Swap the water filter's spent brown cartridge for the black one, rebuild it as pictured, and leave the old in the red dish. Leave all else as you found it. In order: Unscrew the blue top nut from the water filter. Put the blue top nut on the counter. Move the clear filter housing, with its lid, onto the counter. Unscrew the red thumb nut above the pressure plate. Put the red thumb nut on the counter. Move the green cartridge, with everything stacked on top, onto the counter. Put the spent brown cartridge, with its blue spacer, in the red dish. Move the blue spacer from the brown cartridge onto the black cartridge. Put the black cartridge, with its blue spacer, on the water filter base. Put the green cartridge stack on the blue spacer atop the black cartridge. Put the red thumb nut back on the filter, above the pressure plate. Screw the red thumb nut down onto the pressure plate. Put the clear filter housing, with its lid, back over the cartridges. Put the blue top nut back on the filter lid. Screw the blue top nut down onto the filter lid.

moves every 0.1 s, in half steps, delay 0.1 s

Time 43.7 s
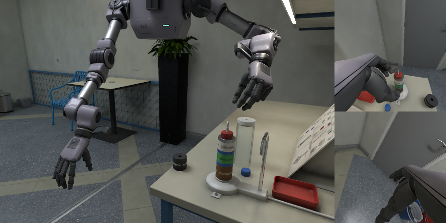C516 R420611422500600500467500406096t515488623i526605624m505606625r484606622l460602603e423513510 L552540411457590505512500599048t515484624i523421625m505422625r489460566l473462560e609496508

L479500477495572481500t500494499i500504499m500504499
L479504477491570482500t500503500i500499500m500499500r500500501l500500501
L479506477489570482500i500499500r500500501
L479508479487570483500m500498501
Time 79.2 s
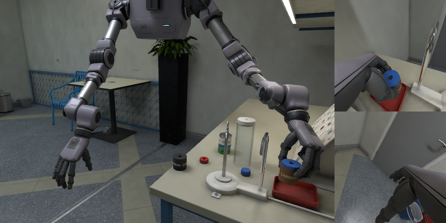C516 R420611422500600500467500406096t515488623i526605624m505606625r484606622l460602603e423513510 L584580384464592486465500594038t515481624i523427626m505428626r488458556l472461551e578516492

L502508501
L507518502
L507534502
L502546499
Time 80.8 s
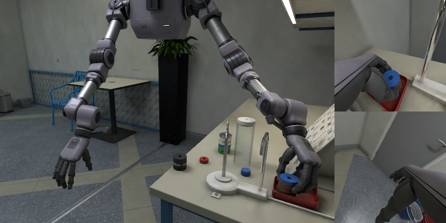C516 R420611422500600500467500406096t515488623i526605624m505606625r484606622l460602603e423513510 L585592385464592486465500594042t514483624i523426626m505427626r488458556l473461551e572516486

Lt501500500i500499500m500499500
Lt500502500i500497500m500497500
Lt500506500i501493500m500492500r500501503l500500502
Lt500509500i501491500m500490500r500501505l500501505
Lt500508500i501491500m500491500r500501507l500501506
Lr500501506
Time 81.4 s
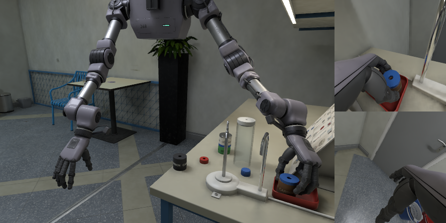C516 R420611422500600500467500406096t515488623i526605624m505606625r484606622l460602603e423513510 L585592385464592486465500594057t515490624i524418626m505418626r489459560l473462554e572516486

Lr500500505l500500504
Lr500500503
hold
L500500500501500498500t501499500
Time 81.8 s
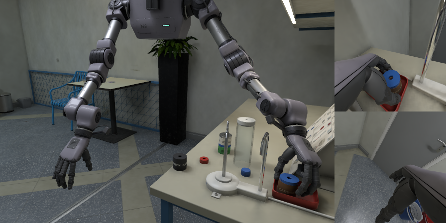C516 R420611422500600500467500406096t515488623i526605624m505606625r484606622l460602603e423513510 L585592385464592486465500594064t514493624i524414626m505414626r489460566l473462559e572516486

L496494499506500486500
L491486496509500474500
L490484494511500466500
L493484496512500463500
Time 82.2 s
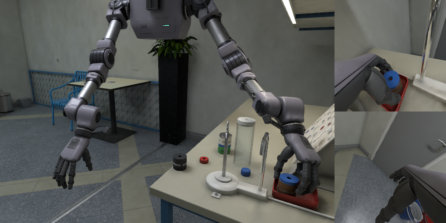C516 R420611422500600500467500406096t515488623i526605624m505606625r484606622l460602603e423513510 L584590384476597491465500594063t515492624i524414626m505414626r489460566l473462559e569518487

L491484496514500467500
L491486496511500472500
L495492497505500482500
L500498500502500493500
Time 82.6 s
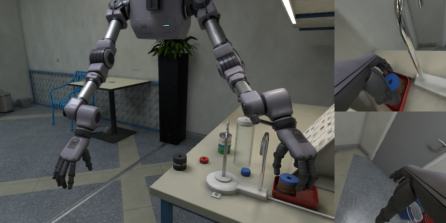C516 R419611422500600500467500406096t515488623i526605624m505606625r484606622l460602603e423513510 L583587384498600499465500594063t515492624i524414626m505414626r489460566l473462559e563519486

hold
Lt500498500i500501500m500502500
Lt500495500i500504500m500505500
Lt500491500i499508500m500509500
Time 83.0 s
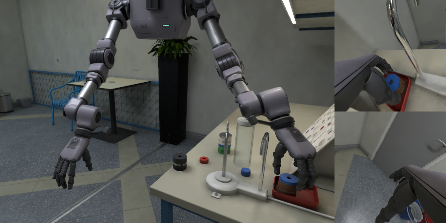C516 R420611422500600500467500406096t515488623i526605624m505606625r484606622l460602603e423513510 L584587384500600500465500594062t515491624i524414626m505415626r489460566l473462559e563519485

L500500500t500489500i499510500m500511500
Lt500489500i499511500m500511500
Lt500490500i499511500m500506500
Lt500499500i500500499m500501499
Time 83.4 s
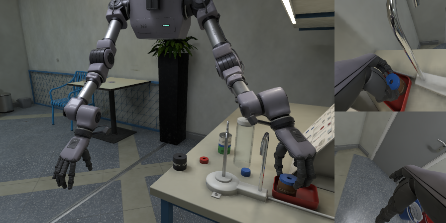C516 R420611422500600500467500406096t515488623i526605624m505606625r484606622l460602603e423513510 L584587384500600500465500594042t515482625i523424626m505425626r489460566l473462559e563519485

Lt500494499i500501499m500503498r500500498l500500499
Lt501492498i500501499m500504498r500500497l500500497
Lt501491498i500503499
Lt501491498i500504499r500500497
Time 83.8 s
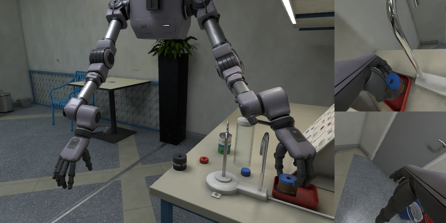C516 R420611422500600500467500406096t515488623i526605624m505606625r484606622l460602603e423513510 L584587384500600500465500594040t515481625i523425625m505426625r489460564l473462558e563519485

Lt500490498i500505499m500506498r500500497l500500498
Lt500489498l500500498
L500496500t501487498i499508499m500508498r500500497l500500498
L499478502l500499498
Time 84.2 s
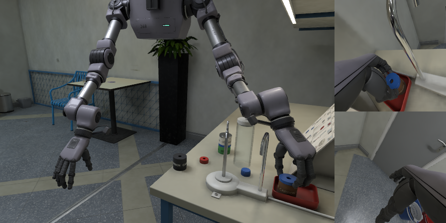C516 R420611422500600500467500406096t515488623i526605624m505606625r484606622l460602603e423513510 L584587384500600500465500594039t515480624i523426625m505426625r489460560l473462555e563519486

L498454509500502500500r500499497l500499498
L498430521500510500500
L492416538500518500500t501486498i500506500r500499498l500499498
L484410552500526500500
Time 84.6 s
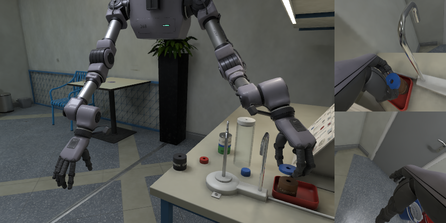C516 R419611422500600500467500406096t515488623i526605624m505606625r484606622l460602603e423513510 L583578386500600499467501594039t515481624i523427625m505427625r488459558l473461553e569520491

L476416561502532501500
L463426567502536501500r500499499l500499499
L451434570502538501500
L437448570502540501500
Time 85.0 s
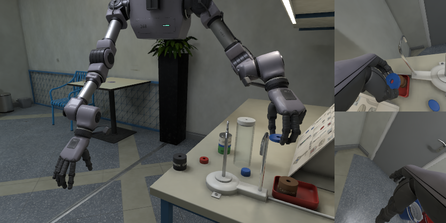C516 R420611422500600500467500406096t515488623i526605624m505606625r484606622l460602603e423512510 L576558401501600499492501600039t515481624i523426626m505427625r488458556l472460551e592515508

L427462564502542501500
L413480554503544503500
L404496544503544503500
L397514531501544502500
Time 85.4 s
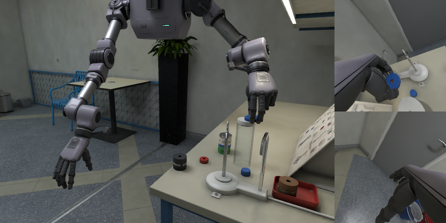C516 R420611422500600500467500406096t515488623i526605624m505606625r484606622l460602603e422512510 L562551413501600499520501598039t515481624i523426626m505427625r488458556l472460551e597512513

L396526521501544502500
L397538512501544502500t501489498m500504500r500499500
L400546507501542502500t501492498i500506498m500501500
L404554506500540500500
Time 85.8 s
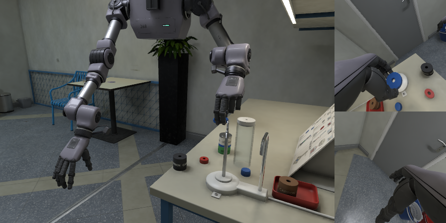C516 R419611422500600500467500406096t515488623i526605624m505606625r484606622l460602603e423513510 L541556418500600499550501587037t515479624i523425626m505430624r488457556l472460551e579525513

L410558505500536500500t502490498i499508498m500502499
L413564508500534500500t502489498
L420564510500530500500t502487498i499509499m500503500
L435558514500524500500
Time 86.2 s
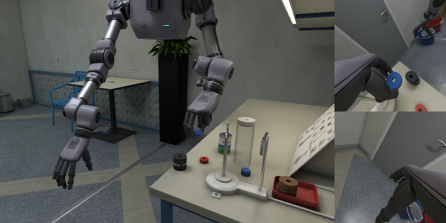C516 R420611422500600500467500406096t515488623i526605624m505606625r484606622l460602603e423513510 L520569419500600499572500569037t515480624i523425625m505430624r488457556l472460551e556533512

L452546516500518500500t501486498i499510499m500504500
L474528511t501489498m500503499
L492508502500502500500t501492499i499509499
Lm500502499
